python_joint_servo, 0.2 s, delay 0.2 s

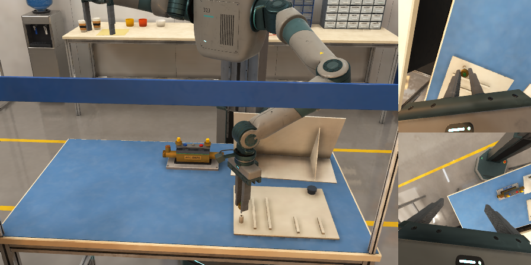R joints 112 80 -80 127 -67 113 -128, 385 -435 519, 0 0 -100, 0 100 0, 128. L joints 68 51 -95 86 -104 67 8, 608 387 82, 1 0 -100, -50 -86 0, 24. Torso joints 928. Base. Camera 1572 862 889, -74 -50 -45, -55 83 0
right.servo_j([1.951, 1.396, -1.391, 2.209, -1.166, 1.965, -2.240])
right.gripper.move(0.128)
left.servo_j([1.188, 0.894, -1.661, 1.505, -1.807, 1.162, 0.145])
left.gripper.move(0.024)
torso.move(0.928)
base.move(0.000, 0.000, 0.000)

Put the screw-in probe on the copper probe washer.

left.servo_j([1.207, 0.906, -1.654, 1.526, -1.797, 1.190, 0.148])
left.gripper.move(0.018)
